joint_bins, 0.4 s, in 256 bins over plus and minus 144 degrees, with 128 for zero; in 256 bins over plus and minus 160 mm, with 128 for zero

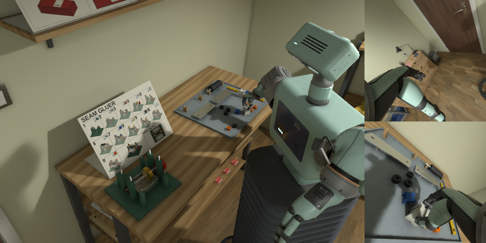R joints -51 -2 59 125 53 -71 43, -54 -573 51, 1 -1 -100, 20 -98 1, 20, tips 13 22 104, 17 54 105, 3 55 105. L joints 116 119 -70 127 137 -116 92, 316 391 476, 0 0 -100, -94 -34 0, 81, tips 13 10 103, 18 -89 104, 3 -90 105. Torso joints 307. Base. Camera 608 659 992, -18 -77 -61, -97 23 0

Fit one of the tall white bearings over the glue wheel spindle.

126 130 129 131 131 125 131 17 128 128 128 128 128 128 128 128 128 128 128 128 128 128 128 128 255 128 128 128 128 128 128 128 128 128 128 128 128 128
